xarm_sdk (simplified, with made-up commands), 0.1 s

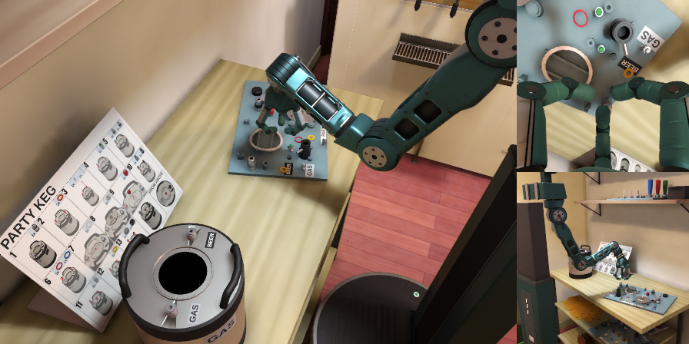R 440 -220 909, 0 1 -100, -12 99 1, 23, tips 0 -20 136, 17 10 136, -17 10 136. Base. Camera 321 665 1705, 14 -67 -73, -98 -20 0
arm.set_servo_cartesian([439.8, -219.7, 909.0, 179.6, 0.3, -172.8])
arm.set_gripper_position(134)
arm.move_thumb(0.0, -19.8, 136.4)
arm.move_index(17.3, 10.0, 136.2)
arm.move_middle(-17.4, 10.0, 136.3)
base.move(0.0, 0.0, 0.0)

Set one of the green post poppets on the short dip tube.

arm.set_servo_cartesian([400.0, -258.2, 888.1, 180.2, 0.4, -183.8])
arm.set_gripper_position(135)
arm.move_thumb(0.0, -20.5, 136.4)
arm.move_index(17.3, 9.6, 136.3)
arm.move_middle(-17.5, 10.2, 136.4)
